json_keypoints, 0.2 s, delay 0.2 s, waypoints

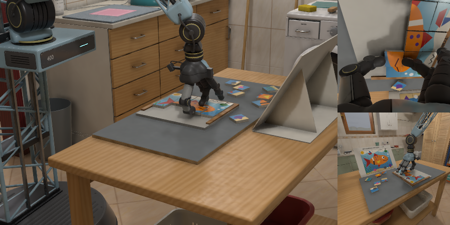R 698 38 38, 1 8 -100, 12 99 8, 39, tips 0 -32 158, 30 113 166, 0 30 161, -30 114 166. Camera 1407 -1544 667, -43 83 -35, 89 45 -3
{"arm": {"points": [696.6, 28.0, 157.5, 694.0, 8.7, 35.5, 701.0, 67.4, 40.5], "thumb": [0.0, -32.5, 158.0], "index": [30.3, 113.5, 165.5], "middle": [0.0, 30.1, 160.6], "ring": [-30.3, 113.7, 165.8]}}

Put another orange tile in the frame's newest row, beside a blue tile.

{"arm": {"points": [699.7, 30.6, 155.0, 697.3, 19.1, 33.6, 702.8, 63.0, 37.4], "thumb": [0.0, -30.1, 157.0], "index": [30.3, 113.6, 165.4], "middle": [0.0, 27.3, 159.5], "ring": [-30.3, 113.7, 165.9]}}
